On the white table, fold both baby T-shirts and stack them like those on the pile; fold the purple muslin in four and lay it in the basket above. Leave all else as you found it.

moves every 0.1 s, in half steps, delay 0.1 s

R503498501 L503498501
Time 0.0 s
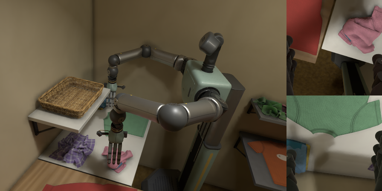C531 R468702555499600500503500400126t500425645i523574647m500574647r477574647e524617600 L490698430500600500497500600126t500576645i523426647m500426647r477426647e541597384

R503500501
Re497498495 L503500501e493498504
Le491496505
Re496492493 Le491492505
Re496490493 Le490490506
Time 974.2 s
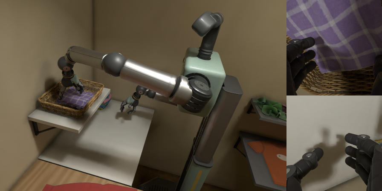C531 R497723552459591508411458517036t500472645i523526646m500526647r477526647e609680531 L416661499498594534424521438101t500580643i523460647m500460647r477461647e484578435

L496504493
L496504493t500499500
L495504496
L495504496
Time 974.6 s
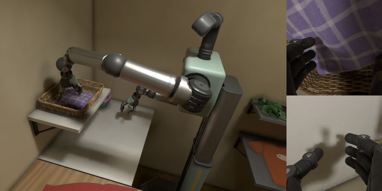C531 R497723552459591508411458517036t500472645i523526646m500526647r477526647e609680531 L414662499498594534424521438102t500580643i523460647m500460647r477461647e484579436

L498502497t500501500
L501500497
hold
hold
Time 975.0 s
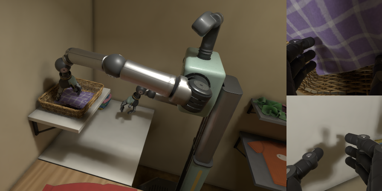C531 R497723552459591508411458517036t500472645i523526646m500526647r477526647e609680531 L413663498498594534424521438102t500580643i523460647m500460647r477461647e484581438

hold
hold
hold
L505498497
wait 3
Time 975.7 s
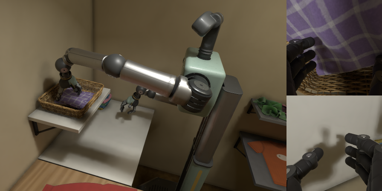C531 R497723552459591508411458517036t500472645i523526646m500526647r477526647e609680530 L413663498498594534424521438102t500580643i523460647m500460647r477461647e484580437

L503490498t500497501i500486500m500486500r500486500
L503482498t500482502i500479500m500479500r500478500
L503478498t500486502i500479500m500479500r500479500
L505478497t500489500r500487499
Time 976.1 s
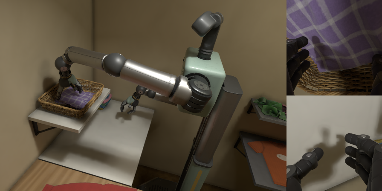C531 R497723552459591508411458517036t500472645i523526646m500526647r477526647e609680530 L413660498498594534424521438108t500571646i523446647m500446647r477446647e484579437

L505478497
L505478497
L503478498
L505478497r500499500
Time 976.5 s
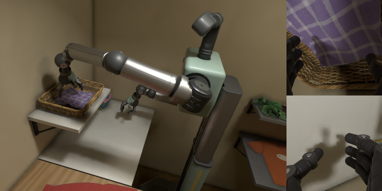C531 R497723552459591508411458517036t500472645i523526646m500526647r477526647e609680530 L413656498498594534424521438109t500564645i523437647m500437647r477438646e485577437

L512478493495500503500
L521476488492500507500
L526476485491498508500
L525478483489498509500
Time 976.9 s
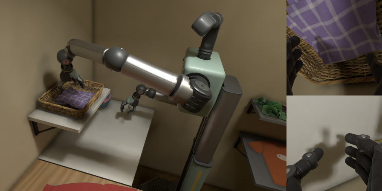C531 R497723553459591508411459517036t500472645i523526646m500526647r477526647e609680530 L415651497495595531424516437109t500564645i523437647m500437647r477437646e485572435

L523480484488498507500
L522478485488498507500
L522478485489498509500e511466491
L523478484489498509500
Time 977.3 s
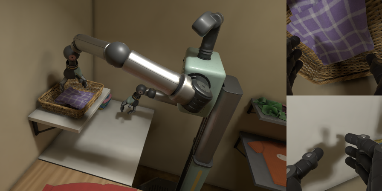C531 R497723552459591508411458517036t500472645i523526646m500526647r477526647e609680530 L419647493489597522424506435109t500564645i523437647m500437647r477437646e487565430

L525478483488500507500
L524478486490500506500
L523478487491498508500
L522478485489498509500
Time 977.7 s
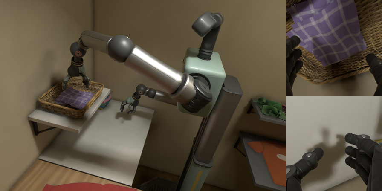C531 R497723552459591508411458517036t500472645i523526646m500526647r477526647e609680530 L424643490483597514425496434109t500564645i523437647m500437647r477437646e489558427

L522478485489498509500
L523480487490498506500
L516486491493500504500
hold
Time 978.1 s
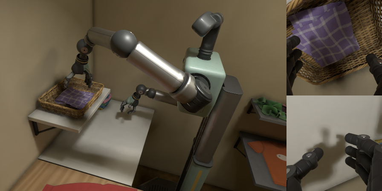C531 R497723552459591508411458517036t500472645i523526646m500526647r477526647e609680530 L428639488477597507426487434109t500564645i523437647m500437647r477437646e492553426

L501498497
hold
hold
hold
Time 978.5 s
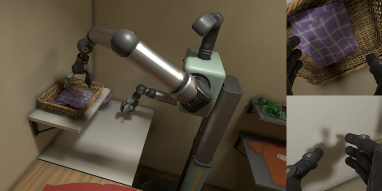C531 R497723552459591508411459517036t500472645i523526646m500526647r477526647e609680531 L428638487477597506426487435109t500564645i523437647m500437647r477437646e492552426

R510496497t500497500i500503500m500503500r500503500 L523494491500502504500
R516496495t500493500i500507500m500507500r500507500 L539488484500504507500
R519496493t500490500i500510500m500510500r500510500 L548486479501504509500
R521494492t500488500i500511500m500511500r500511500 L548486479501504509500
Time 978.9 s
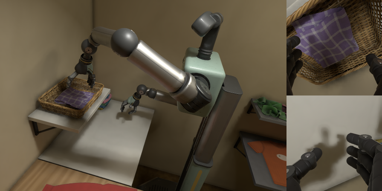C531 R498722552459591508411459517043t500469645i523530647m500530647r477530647e611680530 L433637486474596507425484436109t500564645i523437647m500437647r477437646e493550422

R519496493t500488500i500512500m500511500r500512500 L545488481501506509500
R519498496t500488500i500512500m500512500r500512500 L544488484501506509500
R517498497t500487500i500512500m500512500r500512500 L544490484500506507500e515480470
R519496496t500488500i500511500m500511500r500511500 L546490483498504508500
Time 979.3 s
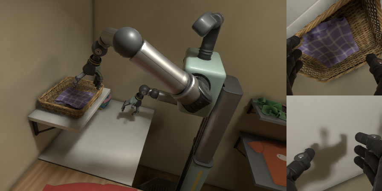C531 R502722551459591508411458517070t500456645i523544647m500544647r477544647e615679530 L442635482468594509424479439109t500564645i523437647m500437647r477437646e495546412

R518496494 L548494484500504507500
R519496493 L552498482500504507500
R519496493 L552500482500504507500
R519496496 L552500482500504507500
